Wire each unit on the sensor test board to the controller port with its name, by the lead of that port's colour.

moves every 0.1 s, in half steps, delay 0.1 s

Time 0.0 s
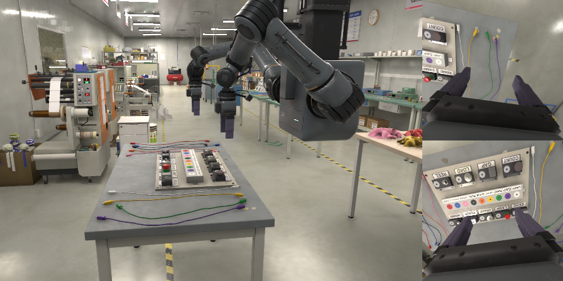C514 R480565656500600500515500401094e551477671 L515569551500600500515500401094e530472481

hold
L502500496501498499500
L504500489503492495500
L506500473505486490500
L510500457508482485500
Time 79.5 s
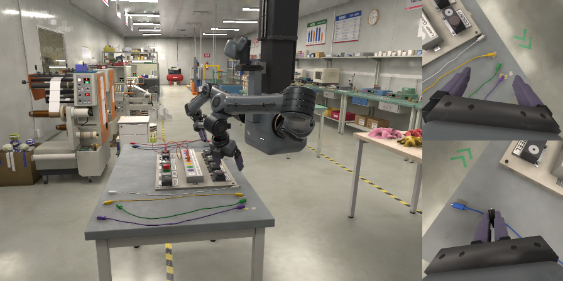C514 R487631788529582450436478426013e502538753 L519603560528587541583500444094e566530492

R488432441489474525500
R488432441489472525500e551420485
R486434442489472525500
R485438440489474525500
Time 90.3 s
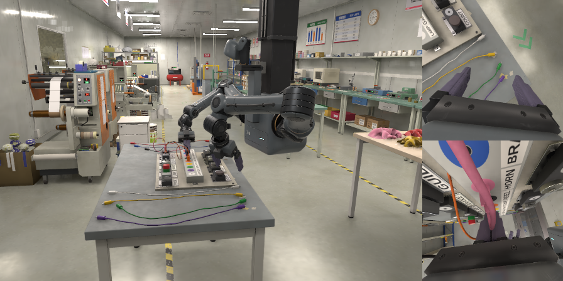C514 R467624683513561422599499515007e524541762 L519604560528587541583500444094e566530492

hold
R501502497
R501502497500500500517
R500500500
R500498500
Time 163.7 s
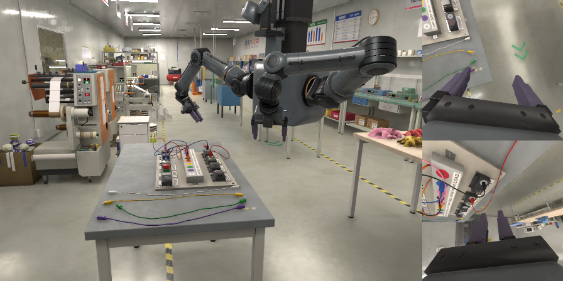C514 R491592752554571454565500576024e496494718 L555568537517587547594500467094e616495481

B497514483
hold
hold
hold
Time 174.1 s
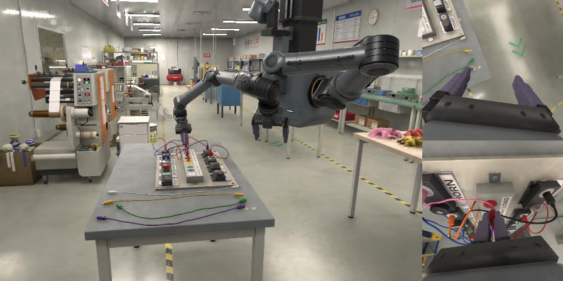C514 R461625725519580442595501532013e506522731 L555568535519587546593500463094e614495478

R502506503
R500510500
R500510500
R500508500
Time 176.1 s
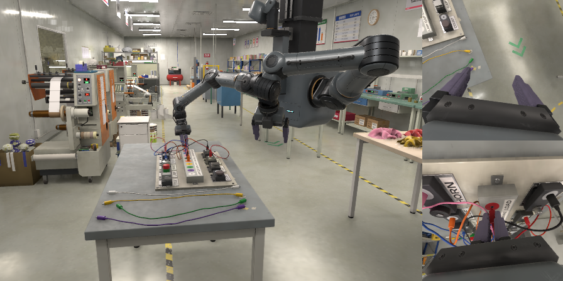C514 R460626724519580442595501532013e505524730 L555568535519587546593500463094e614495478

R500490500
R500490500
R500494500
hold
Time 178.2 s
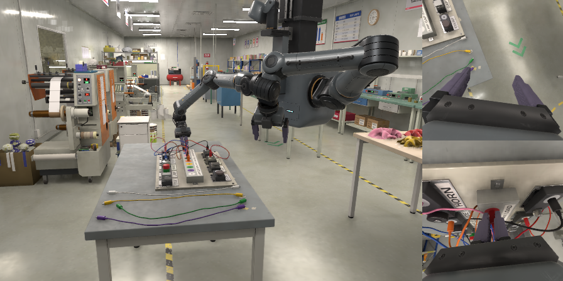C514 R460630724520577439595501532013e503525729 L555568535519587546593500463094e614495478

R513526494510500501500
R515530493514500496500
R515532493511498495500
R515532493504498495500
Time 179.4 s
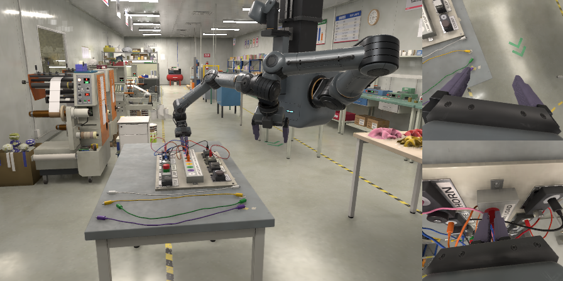C514 R460630724519580443595500532013e504525729 L555568535519587546593500463094e615495478

R500500500
R500502500
R502502499
R502502499
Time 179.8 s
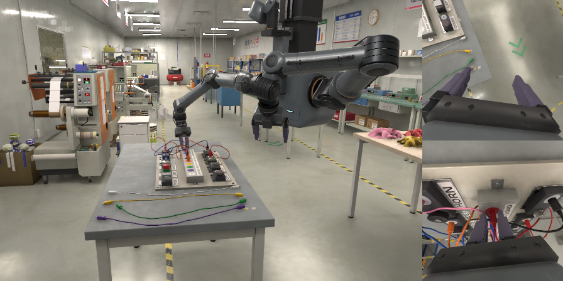C514 R460630724519580443595500532024e504525729 L555568535519587546593500463094e614495478

hold
hold
hold
R499488503
R498474508
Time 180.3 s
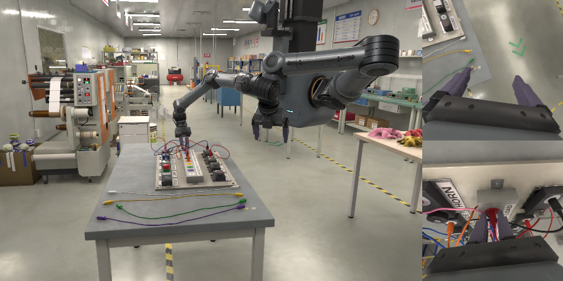C514 R460630724519580443595500532024e504525729 L555568535519587546593500463094e614495478

R495450515
R493428519
R489408524503500501500
R487400528507500503500
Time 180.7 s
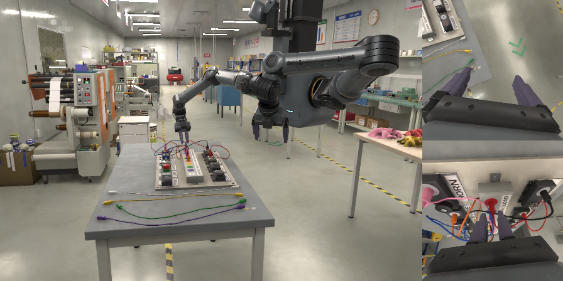C514 R459617728519580444595500532024e505515729 L555568535519587546593500463094e614495478

R481402536516500506500
R471412547527500509500
R460430559533500510500
R453452567535500510500
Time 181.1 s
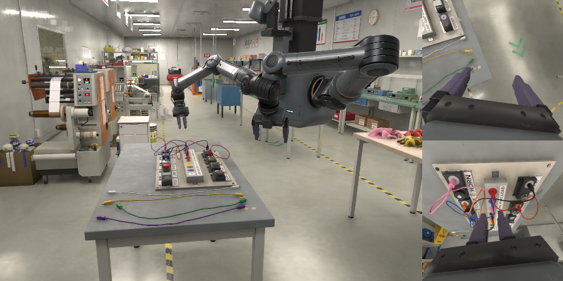C514 R454596737514589457595500532024e506500725 L555568535519587546593500463094e614495478

R456476564536500512500
R461492557535500513500
R472500542527500509500
R483502525520500506500
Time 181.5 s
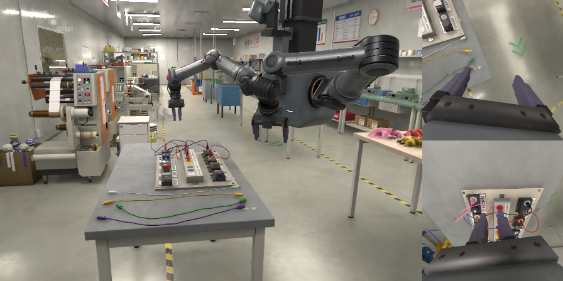C514 R444591750506598482595500532024e504497722 L555568535519587546593500463094e614495478

R490500511
hold
hold
hold
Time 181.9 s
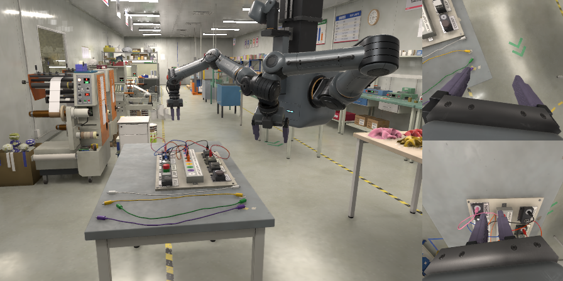C514 R443591752504599488595500532024e505497722 L555568535519587546593500463094e614495478

R500498500 L500498500
R500492500e502490503 L500490500e500490500
R500480500e502480503 L500480500e500478500
R500470500e502468503 L500470500e500468500
R500462500e501460502 L500462500e500460500
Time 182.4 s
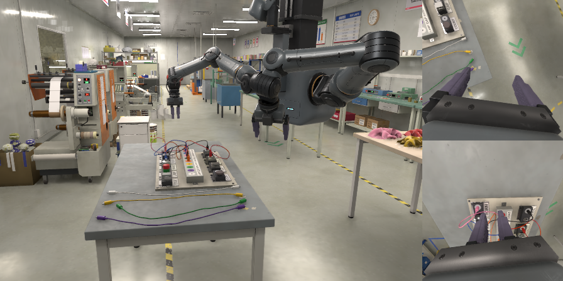C514 R443587752504599488595500532024e505492723 L555564535519587546593500463094e615491478

R500452500e502454499 L500454500e500454500
R500446500e503450498 L500446500e501452502
R500448500e502452499 L500448500e501454502
R500452500e502454499 L500452500e500456500
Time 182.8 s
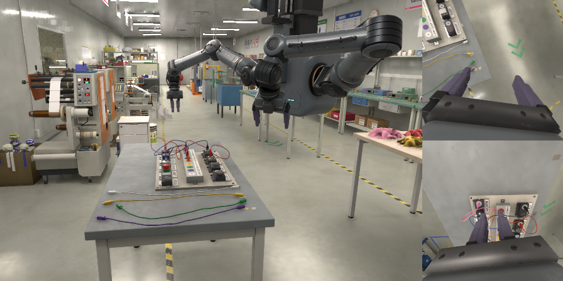C514 R443576753504599488595500532024e505482722 L555552535519587546593500463094e615480478

R500458500e502456499 L500456500e500458500
R500458500e502458499 L500458500e500458500
R500462500e501462502 L500462500e500460500
R500460500e501460502 L500460500e500458500
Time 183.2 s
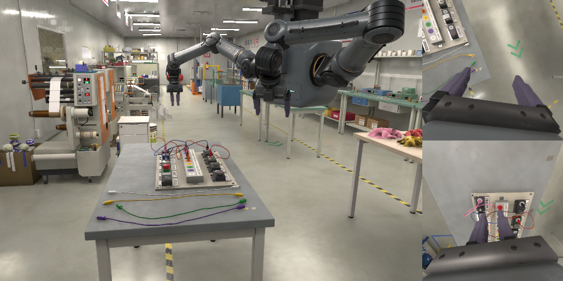C514 R443566753504599488595500532024e505472722 L555543535519587546593500463094e615471478

R500460500e501458502 L500460500e500458500
R500458500e501456502 L500458500e500458500
R500456500e502456499 L500456500e500456500
R500458500e502456499 L500456500e500458500
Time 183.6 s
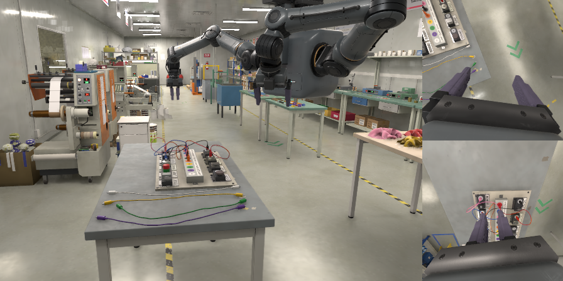C514 R443557752504599488595500532024e505463722 L555533535519587546593500463094e615461478

R500460500e501458502 L500460500e500460500
R500458500e501458502 L500458500e500458500
R500458500e501458502 L500458500e500456500
R500456500e502456499 L500456500e500456500
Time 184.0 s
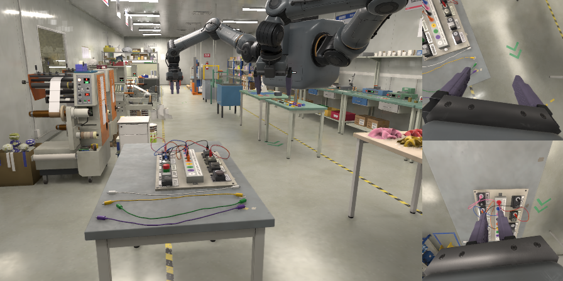C514 R443547752504599488595500532024e505453722 L555524535519587546593500463094e615452478

R500458500e502456499 L500458500e500458500
R500464500e501462502 L500464500e500460500
R500474500e501468504 L500474500e497466499
R500484500e499480503 L500486500e497480499
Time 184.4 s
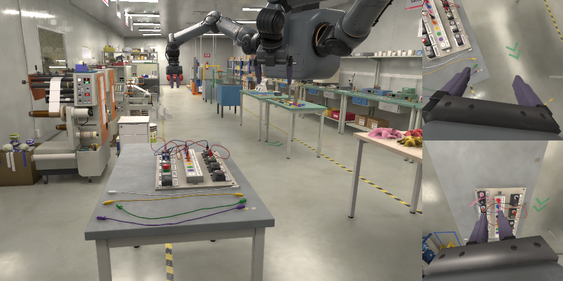C514 R443539752504599488595500532024e505445723 L555516535519587546593500463094e615443478

hold
R500500500
hold
hold
L500498500
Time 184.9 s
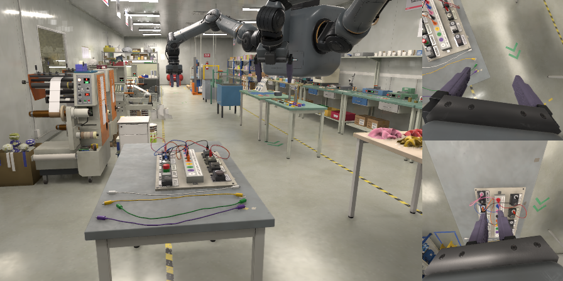C514 R443539753504599488595500532024e505444723 L555516535519587546593500463094e614442478

B501500501
B506505506
B513512513
B521520521
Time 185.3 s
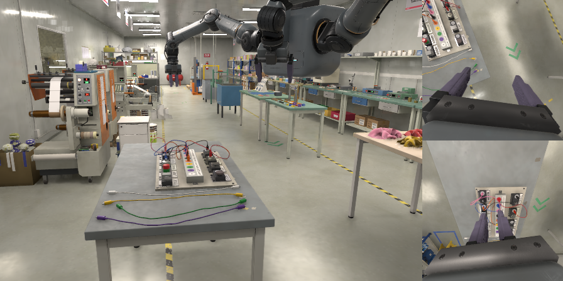C514 R439539747505599488594500534024e502444718 L556516531518587547593500464094e616442475

B529526528
B535532535
B540538540
B543542544
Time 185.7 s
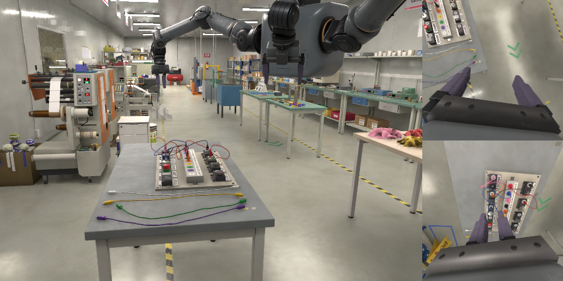C514 R422539710506599489590500543024e487444688 L560515508513587548597500474094e626442458

B546544546
B547545547
B546544547
B544542545
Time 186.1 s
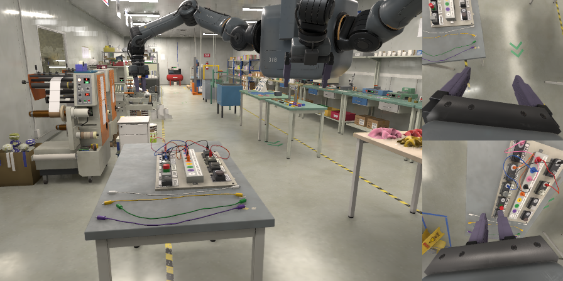C514 R404539656507599489583500556024e472444643 L570515475506587550599500489094e642442437

B541539542
R501498502501500502500 B537535537
B531530532
B525524525
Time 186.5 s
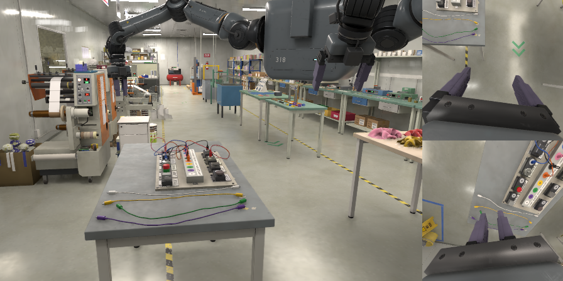C514 R396539610508599491576500565024e465444607 L582515451500587550600500500094e658442421

B518516518
B510508510
hold
hold
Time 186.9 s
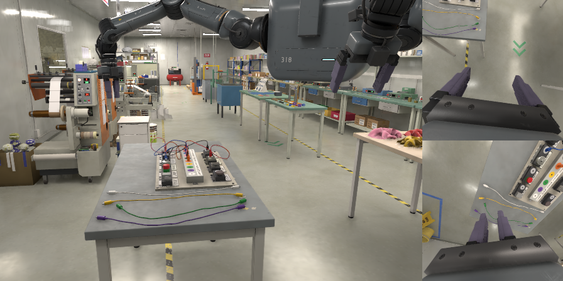C514 R394539597508599491573500568024e463444595 L586515444498587550600500504094e663442417

hold
hold
hold
R498506500503496504509
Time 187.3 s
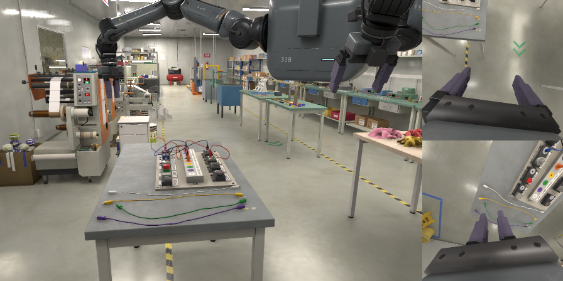C514 R394539597508599491574500568024e463444596 L585515444498587550600500504094e663442417

R498514500504492510500
R498524498507486517500
R495536497507482521500
R495548493508480523500
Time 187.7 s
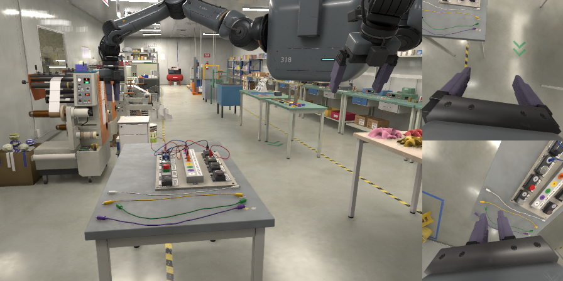C514 R393544597497600496566505575033e467443601 L585515444498587550600500504094e663442417

R495558493510480525500
R495570491510480525500
R494582489508480523500
R496592488508480523500
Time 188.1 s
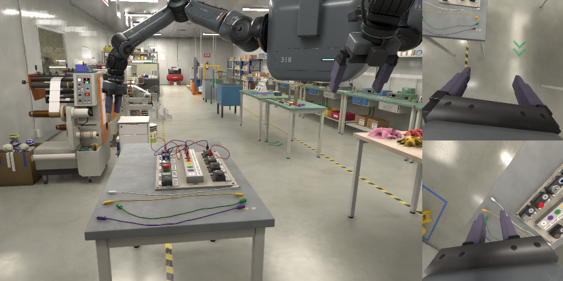C514 R392559595480598501552510585033e468447605 L585515444498587550600500504094e663442417

R496598488508480523500
R496602488508482523500
R496604490508482523500
R495604491507482521500
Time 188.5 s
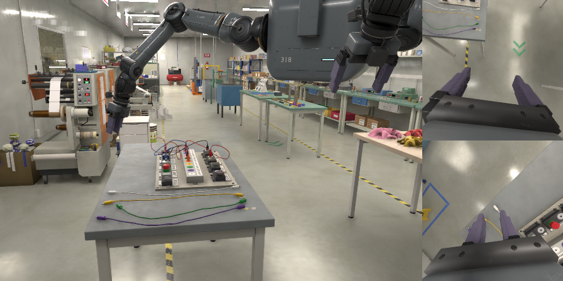C514 R391582592463593502537513592033e463459604 L585515444498587550600500504094e663442417

R495604493507482521500
R496606490509484521500
R496606490509484521500
R496604490508482523500
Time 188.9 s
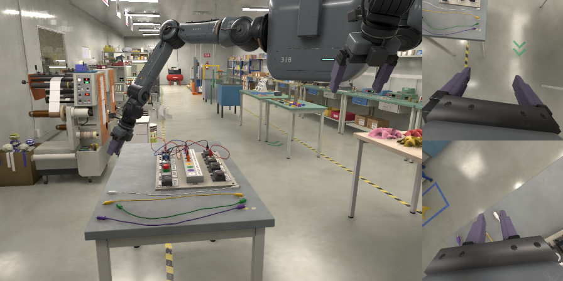C514 R390605590449586502523512597033e459478601 L585515444498587550600500504094e663442417

R496600490508480523500
R496592490510478523500
R496582490510480525500
R497570492510480525500
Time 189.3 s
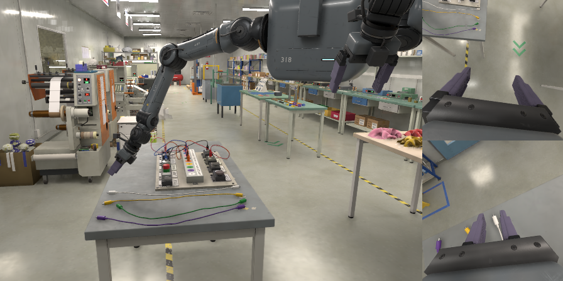C514 R389625587434575498506508599033e461501597 L585515444498587550600500504094e663442417

R497560494510480525500
R495546497508480523500
R497534496507482521500
R500522500506490513500
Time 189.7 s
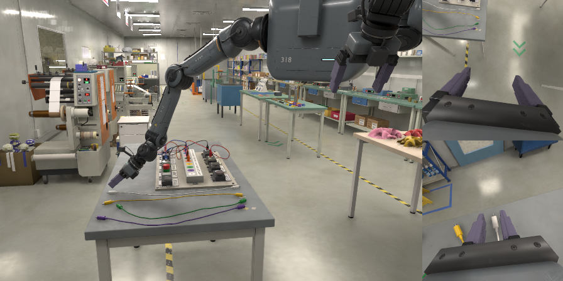C514 R388636586423564492491502600033e468520592 L586515444498587550600500504094e663442417

R500514500503496506500
hold
hold
R500502500
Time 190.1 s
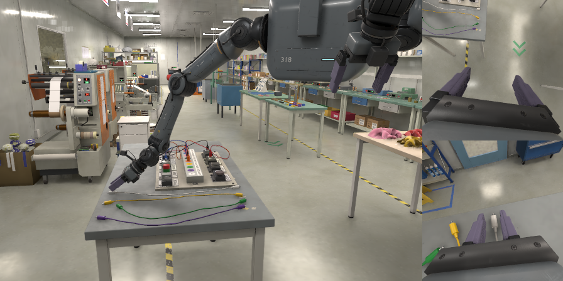C514 R388638585422562491489500599033e470523590 L585515444498587550600500504094e663442417

hold
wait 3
R500500502
hold
R498500502
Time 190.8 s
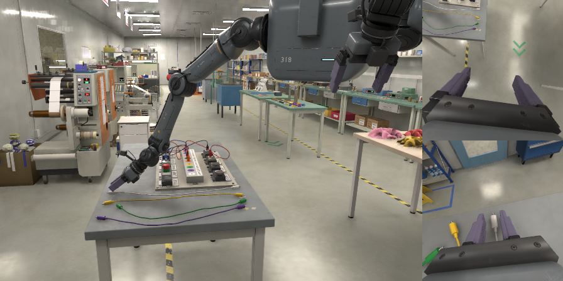C514 R388638586422562491489500599033e470524590 L586515444498587550600500504094e663442417

hold
R500500500
hold
R502506500
R502520498
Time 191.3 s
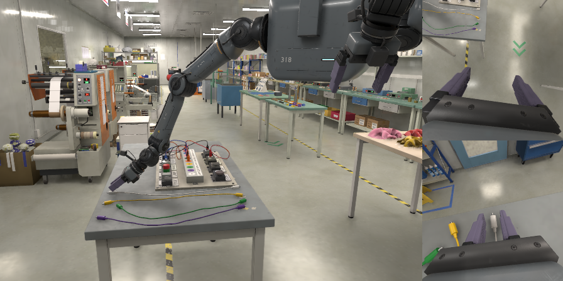C514 R388638586422562491489500599033e470524590 L585515444498587550600500504094e663442417

R502528498500498500500
R502524498
R500512500
R500504500
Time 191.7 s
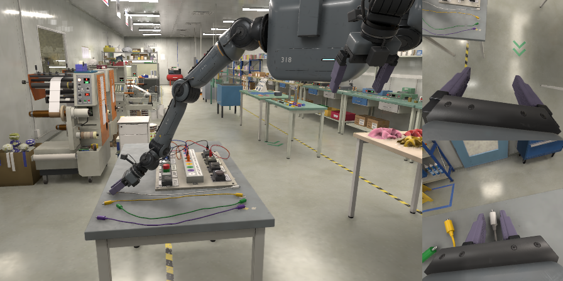C514 R388643585422562491488500599033e474531586 L586515444498587550600500504094e663442417

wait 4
R500502500
hold
hold
R500504500500500500467
hold
hold
hold
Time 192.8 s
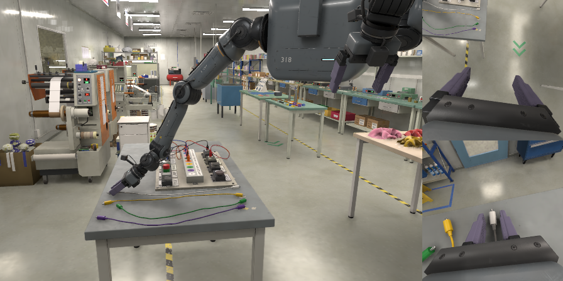C514 R388643585422561491488500599033e475531586 L585515444498587550600500504094e663442417

hold
hold
hold
hold
R502500498
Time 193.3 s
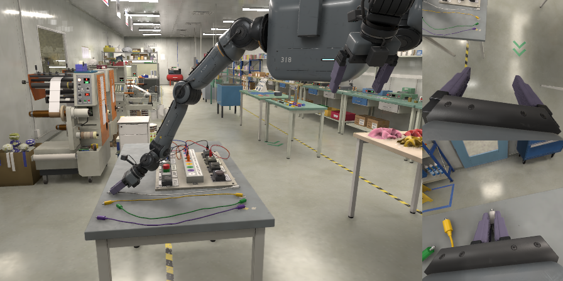C514 R388643586422561491488500599013e475531586 L585515444498587550600500504094e663442417

R502496498498502500500
R503486504492508499500
R506476511485514496500
R509468517481520495500
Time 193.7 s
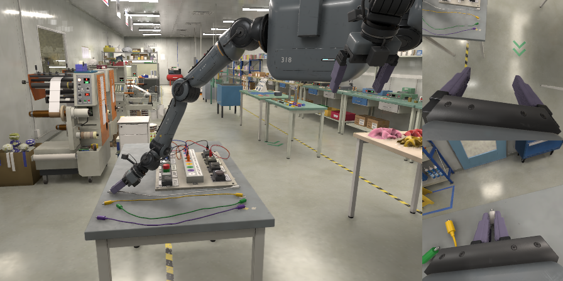C514 R389640586422562492494506600013e472526590 L586515444498587550600500504094e663442417

R513462518477524494500
R520456521475526494500
R522448527475526494500
R523442529473526494500
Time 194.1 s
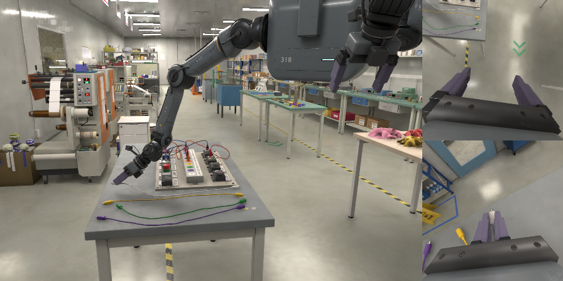C514 R394630591423564495514524596013e467512598 L586515444498587550600500504094e663442417

R523438531473526496500
R525438530475526496500
R525438530475526494500
R525440530475526494500
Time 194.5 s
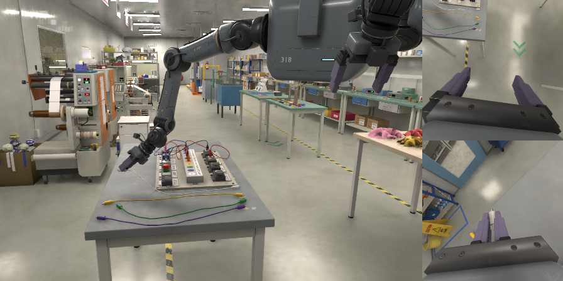C514 R399616598425566498534542584013e463494603 L586515444498587550600500504094e663442417

R525444532475526494500
R525450530475526494500
R523456531475526494500
R525466530475526494500
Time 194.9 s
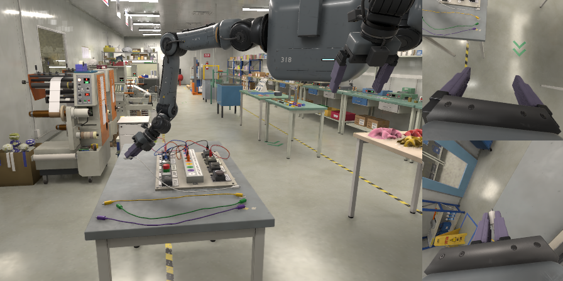C514 R405605605428570499552554566013e460480602 L585515444498587550600500504094e663442417

R527474530473526494500
R527482530473526496500
R525488530475526496500
R525494530475526494500
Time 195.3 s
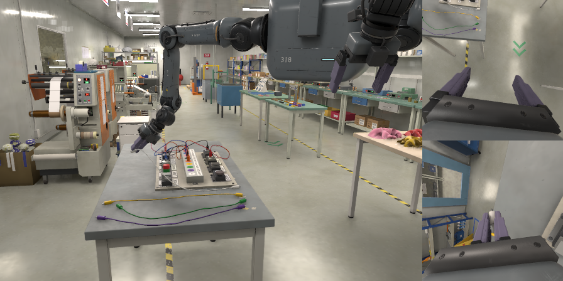C514 R411600612431572499565563542013e460474602 L586515444498587550600500504094e663442417

R525498530475526494500
R525500530475526494500
R527502530475526494500
R525502529475526496500
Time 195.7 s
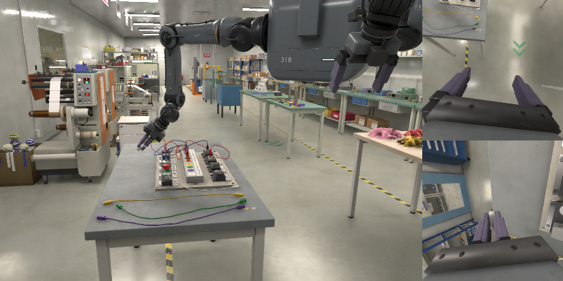C514 R416600619434575498574565515013e460474602 L585515444498587550600500504094e663442417

R527502528475526496500
R527500530475524494500
R525500530475524494500
R525500530475526494500
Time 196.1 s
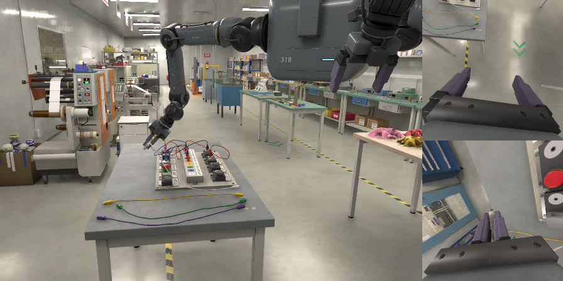C514 R422600625437577496577563488013e460475603 L585515444498587550600500504094e663442417

R527502528475526494500
R525502529475526494500
R525500530475526494500
R525500529473526496500
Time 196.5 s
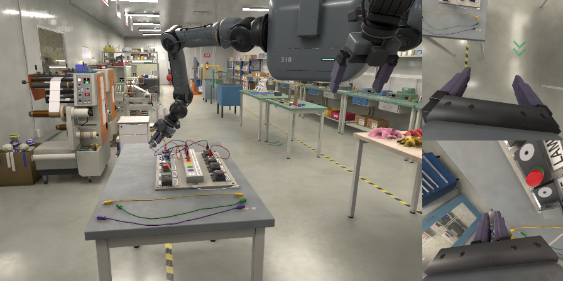C514 R428600632439579493574554460013e461478605 L585515444498587550600500504094e663442417

R527500528473526496500
R527500528475526494500
R525500529475526494500
R525500530475526496500
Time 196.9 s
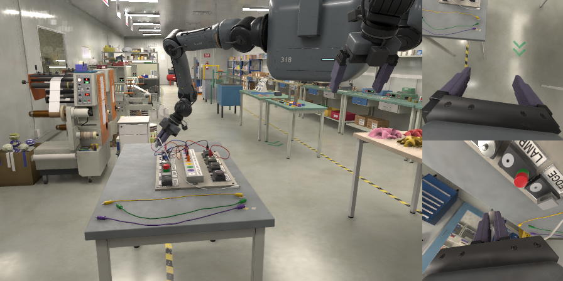C514 R434600638441580489566540436013e463483607 L585515444498587550600500504094e663442417

R527502530475526496500
R525506529475526494500
R522512525475526494500
R520524521475526494500
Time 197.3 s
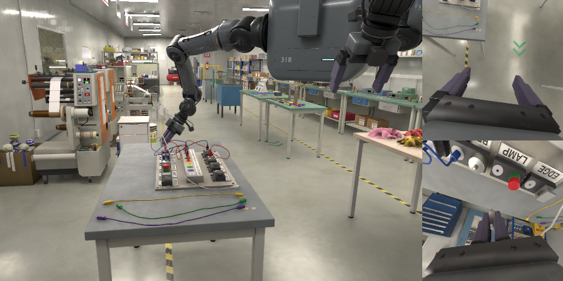C514 R439602644442580486552523418013e467489610 L585515444498587550600500504094e663442417

R517538518475526496500
R512552514475526496500e533560515
R509562509477524496500e536564511
R504564501485516496500
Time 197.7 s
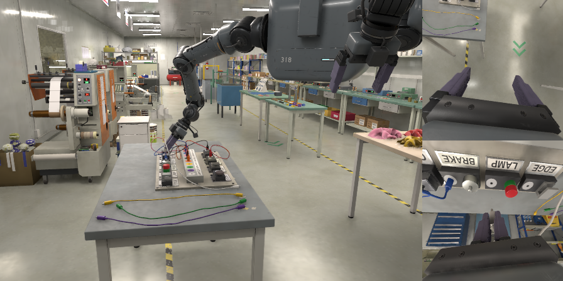C514 R442613647442579481536505407013e474502614 L585515444498587550600500504094e663442417

R500562502494508499500
R500556502498504500500
R502544502
R500530500
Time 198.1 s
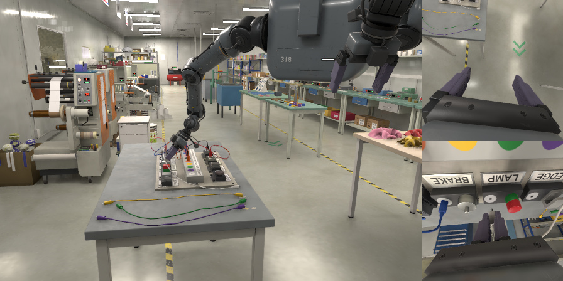C514 R442625647441579481532501405013e482512615 L586515444498587550600500504094e663442417

R498518500
hold
hold
hold
